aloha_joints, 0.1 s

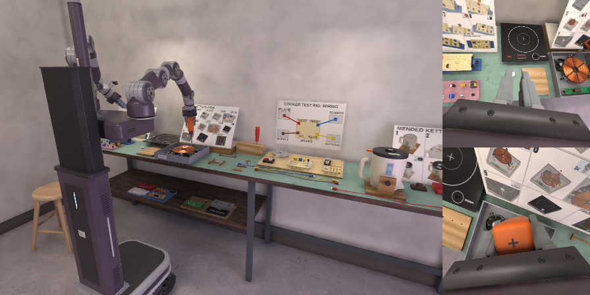R joints -10 69 -5 67 13 29 147, 656 -54 207, 32 17 -93, 53 -85 2, 46. L joints 39 -5 55 99 -87 -33 -133, 449 343 331, 70 -15 -70, -20 -98 1, 16. Torso joints 796. Base. Camera -830 -1042 575, 85 43 -29, 45 -89 -1
[0.674, -0.092, 0.968, 1.727, -1.519, -0.581, -2.324, 0.17, -0.180, 1.204, -0.092, 1.172, 0.235, 0.515, 2.574, 0.49, 0.796, 0.000, 0.000, 0.000]

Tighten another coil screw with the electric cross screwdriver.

[0.674, -0.092, 0.967, 1.727, -1.520, -0.581, -2.323, 0.17, -0.178, 1.213, -0.093, 1.162, 0.246, 0.521, 2.567, 0.39, 0.796, 0.000, 0.000, 0.000]
